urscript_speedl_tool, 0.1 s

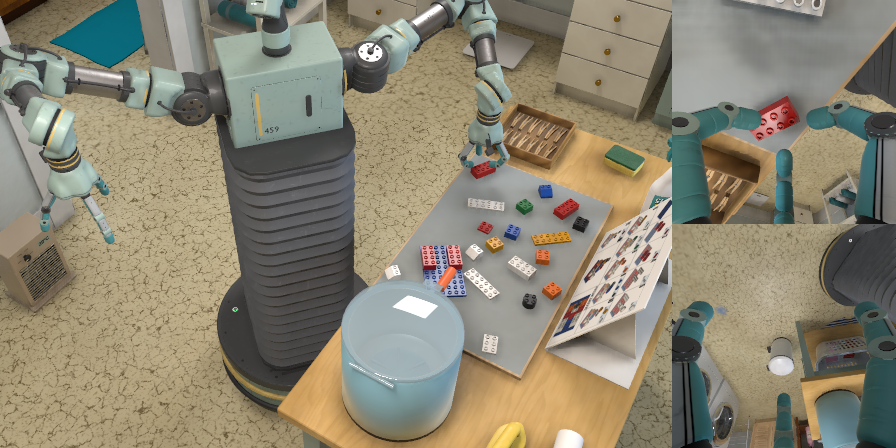R -525 1087 1049, 0 100 0, 96 0 28, 142, tips 0 -82 147, 71 41 147, -71 41 147. L 377 1366 1514, -1 100 0, -88 -1 -47, 48, tips 0 32 133, 28 -16 132, -28 -16 133. Base. Camera 1426, -1 73 69, 100 1 0

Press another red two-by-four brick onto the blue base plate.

speedl(in_tool([-0.003, 0.000, 0.001, 0.00, 0.00, 0.00]), a=5) # right
rq_move(0) # right
set_thumb([0.000, 0.000, 0.000]) # right
set_index([0.000, 0.000, 0.000]) # right
set_middle([0.000, 0.000, 0.000]) # right
speedl(in_tool([0.000, 0.000, 0.000, 0.00, 0.00, 0.00]), a=5) # left
rq_move(169) # left
set_thumb([0.000, 0.000, 0.000]) # left
set_index([0.000, 0.000, 0.000]) # left
set_middle([0.000, 0.000, 0.000]) # left
set_base([0.000, 0.000, 0.00])
